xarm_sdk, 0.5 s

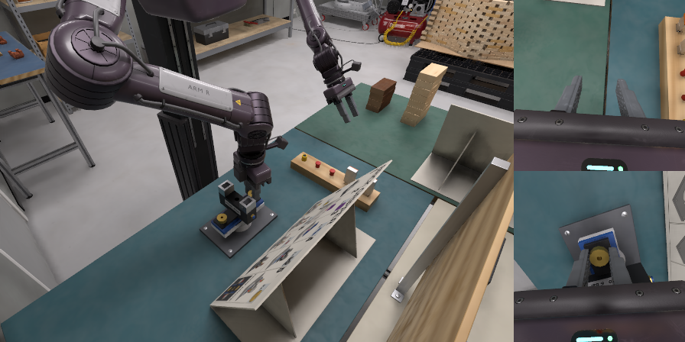R 329 -204 886, -1 -1 -100, 91 -42 0, 25. L 454 239 936, 63 -14 -77, -20 -98 1, 46. Base. Camera 620 -633 1455, -39 61 -68, 85 53 -2
right.set_servo_cartesian([328.6, -203.8, 885.8, -179.8, 0.5, 65.0])
right.set_gripper_position(192)
left.set_servo_cartesian([454.1, 238.7, 935.9, 179.6, -40.0, -11.6])
left.set_gripper_position(354)
base.move(0.0, 0.0, 0.0)

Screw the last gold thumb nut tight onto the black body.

right.set_servo_cartesian([328.6, -203.5, 885.4, -180.3, 0.6, 5.7])
right.set_gripper_position(0)
left.set_servo_cartesian([453.8, 238.7, 936.1, 179.5, -40.0, -11.5])
base.move(-0.1, 0.2, 0.0)
